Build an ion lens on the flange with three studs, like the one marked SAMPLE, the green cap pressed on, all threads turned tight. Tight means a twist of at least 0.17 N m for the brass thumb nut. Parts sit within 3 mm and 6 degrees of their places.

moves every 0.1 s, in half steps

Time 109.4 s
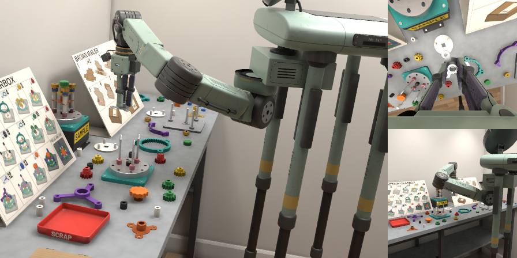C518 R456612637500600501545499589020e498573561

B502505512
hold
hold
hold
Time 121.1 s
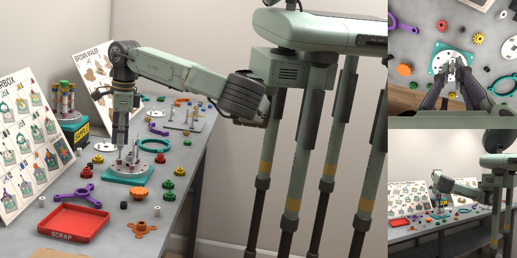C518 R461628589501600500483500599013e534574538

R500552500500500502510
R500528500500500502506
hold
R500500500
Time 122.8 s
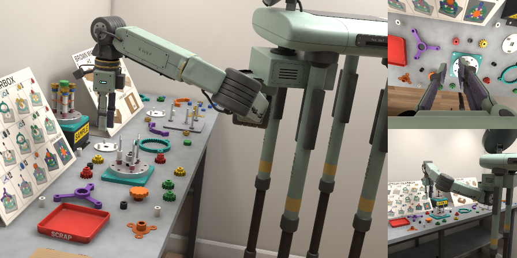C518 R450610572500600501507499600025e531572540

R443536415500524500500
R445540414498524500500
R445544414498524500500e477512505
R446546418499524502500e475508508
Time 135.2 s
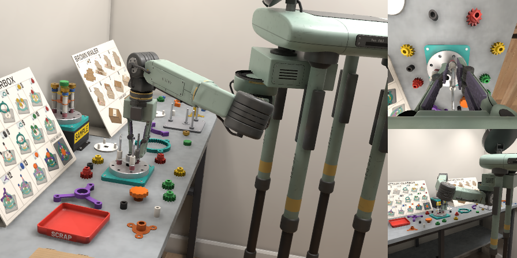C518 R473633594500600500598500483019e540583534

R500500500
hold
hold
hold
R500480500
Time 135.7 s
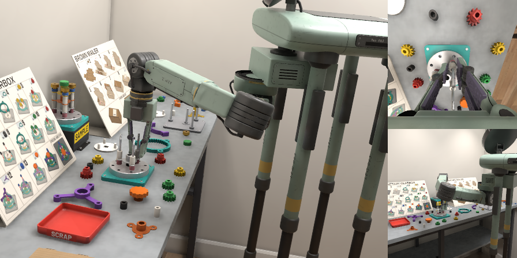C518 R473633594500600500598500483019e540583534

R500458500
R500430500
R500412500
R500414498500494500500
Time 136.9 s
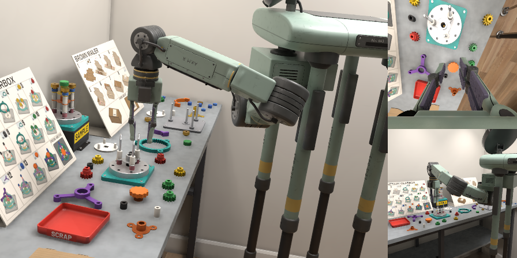C518 R477613563500600500600500509031e559574536

R512534399498482500500e542522494
R514536400500482500500e544498504
R512536403498482500500e536494506
R513538405498482500500e527508502
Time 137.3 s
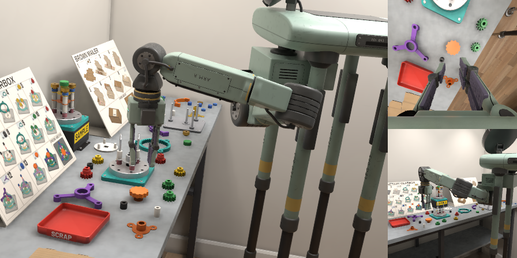C518 R480620541500600500597500522031e568576536

R511542403498482500500e518522496
R512546403498480500500
R511548407498482500500
R509550416498482500500
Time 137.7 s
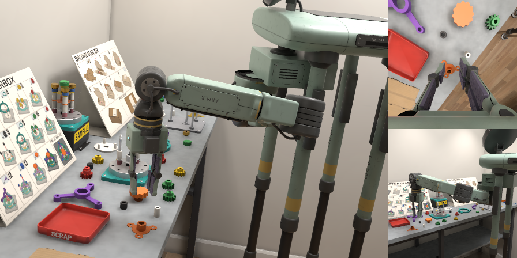C518 R483630521500600500593500536031e571581535

R509548430498482500500
R504540456498486500500
R501530477498492500500
R498516492500496500500
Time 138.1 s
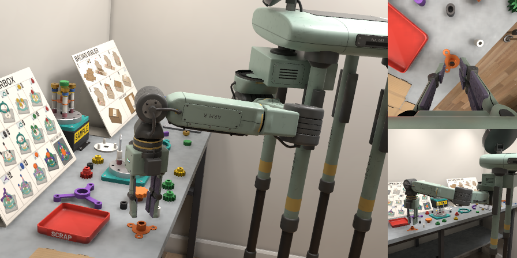C518 R484638512500600500590500544031e571586534

R500506498
hold
hold
R500516500
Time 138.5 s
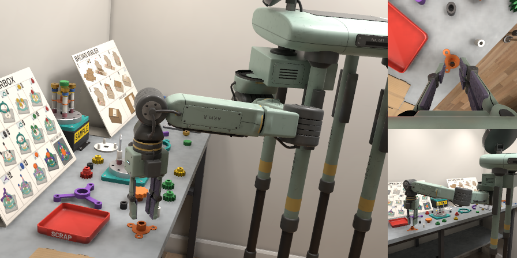C518 R484639512500600500590500544031e571586534

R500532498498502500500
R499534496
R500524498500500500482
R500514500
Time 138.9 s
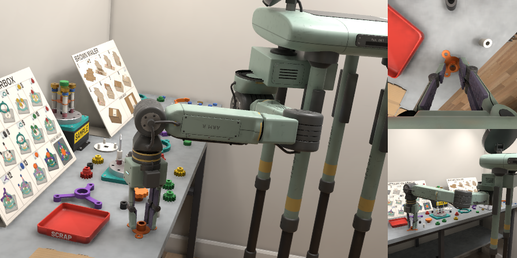C518 R484645512500600500590500544030e571589533

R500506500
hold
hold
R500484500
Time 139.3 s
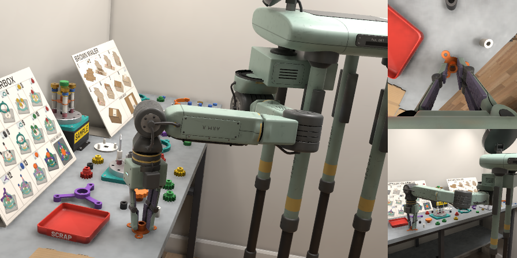C518 R484645512500600500590500544020e571589533

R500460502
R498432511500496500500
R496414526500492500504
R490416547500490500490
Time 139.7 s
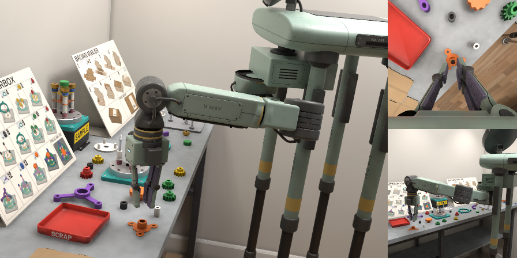C518 R483630515500600499588501547016e571583534

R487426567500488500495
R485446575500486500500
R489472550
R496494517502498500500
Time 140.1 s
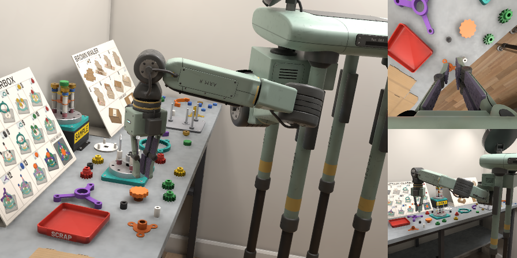C518 R481621528500600499584501554013e569575536

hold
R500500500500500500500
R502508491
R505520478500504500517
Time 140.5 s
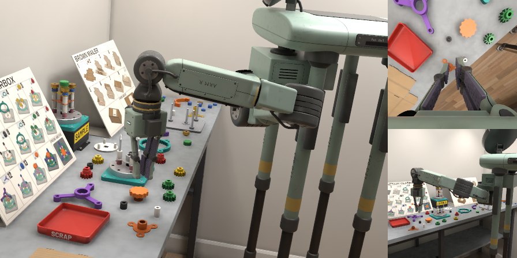C518 R481621527500600499584501553013e569575536

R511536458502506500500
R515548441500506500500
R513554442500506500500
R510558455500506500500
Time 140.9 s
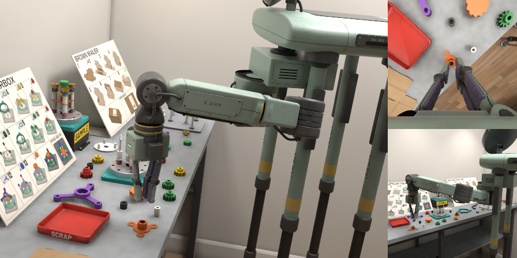C518 R483632515500600500587500549016e571582535

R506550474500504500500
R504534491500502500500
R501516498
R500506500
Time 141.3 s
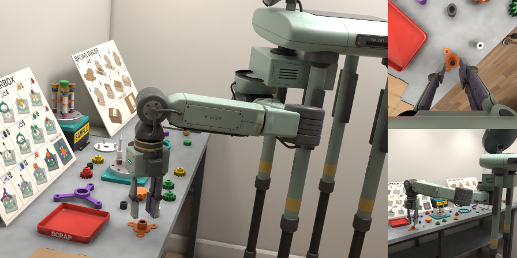C518 R484639513500600500588500548030e572586534

hold
hold
R500516502500502500500
R500532502
R500534500
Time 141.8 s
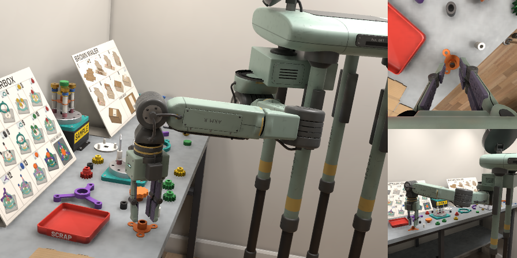C518 R484642513500600500588500547030e572587534

R500526500500500500483
R500516500
R500506500
hold
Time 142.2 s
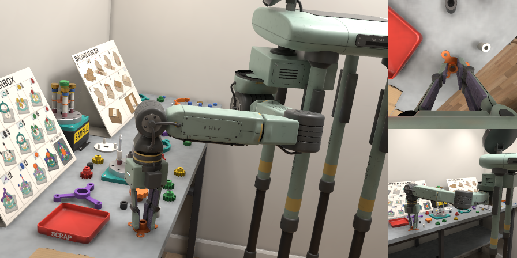C518 R484646513500600500588500547020e572589533

R500500500
hold
hold
R500482500
R499460504
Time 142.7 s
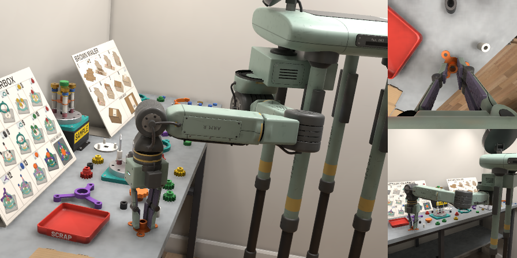C518 R484645513500600500588500547020e572589533

R497434513500496500500
R494418526500492500500
R490414545500490500500
R488420562500488500500
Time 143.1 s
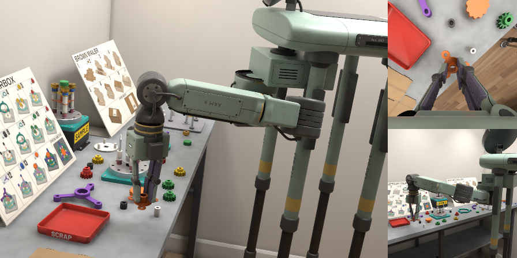C518 R483628519500600500586500551020e571580535

R485434577500488498500
R482450584502488500500
R480462591502488500500
R479470597502488500500
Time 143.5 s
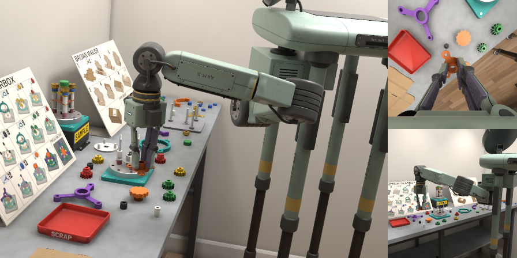C518 R479617537500600500581500559020e568572537

R478476601500488500500
R478482601500488500500e466486502
R478486601502488500500e456500496
R480492599502486500500e455494500
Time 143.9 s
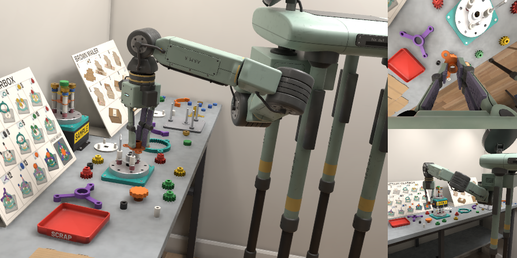C518 R475612558500600499575500566020e561568538

R478496601502486500500e452482507
R478500601502488500500e442502499
R480504593500488502500e440508499
R483510580500488502500e450494507
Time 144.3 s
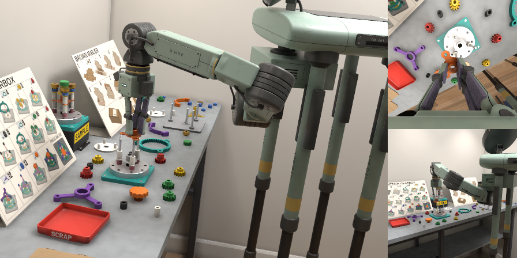C518 R470612580500600499568500573020e549567539

R488512556502490500500
R493514532502494500500
R497510513
hold
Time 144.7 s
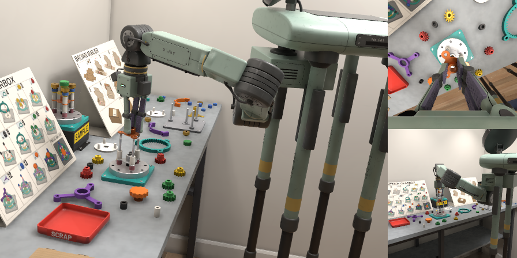C518 R468615588500600500564500576020e544565540

hold
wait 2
R500500498
hold
hold
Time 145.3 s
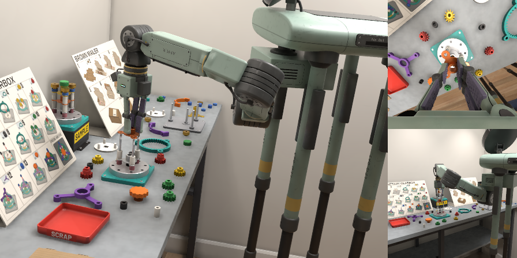C518 R468615588500600500564500576020e544565540

hold
R500504500500498500500
R500510500
R500516500
R500522500
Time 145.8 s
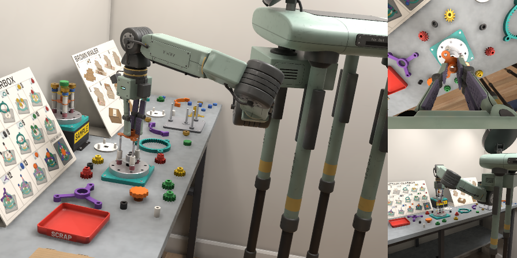C518 R468616588500600500564500577020e544566539

R500536500
R500548500
R500548498
R500538500500500500510
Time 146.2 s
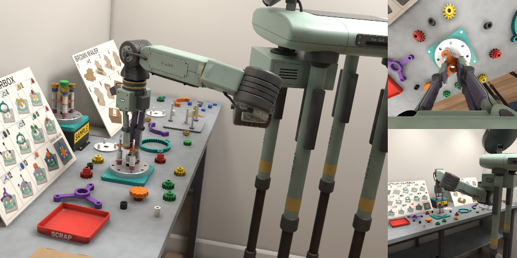C518 R468625588500600500564500577020e543570538

R500520500500500500505
R500506500
R500502500
hold
R500500500
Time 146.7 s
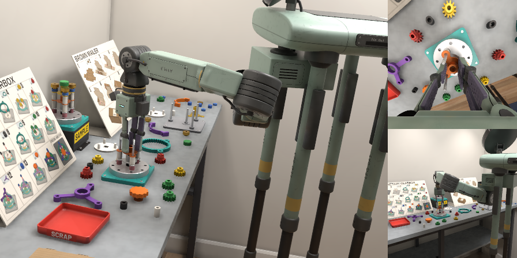C518 R468629588500600500564500577025e543571538

hold
hold
R500480500
R500458500
R500432500
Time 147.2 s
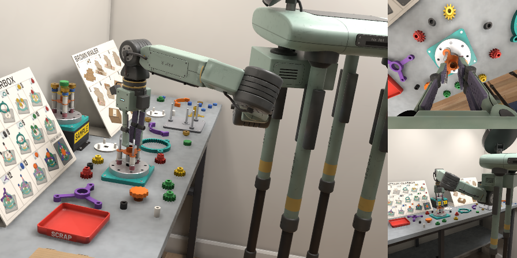C518 R468622588500600500564500577025e544569538

R501416498500498500500
R504424491500490500500
R509448477500480500500e517488504
R519476448500470500500e537506493
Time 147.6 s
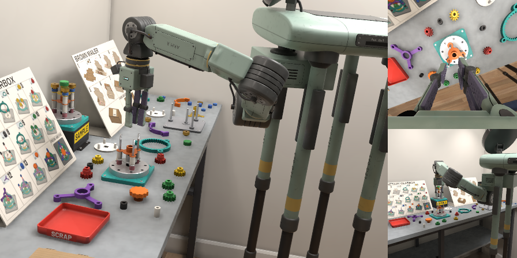C518 R469609585500600500558500582025e546564540

R530500423500466500500
R539518409500464500500
R538532407500466498500
R537540409498466499500
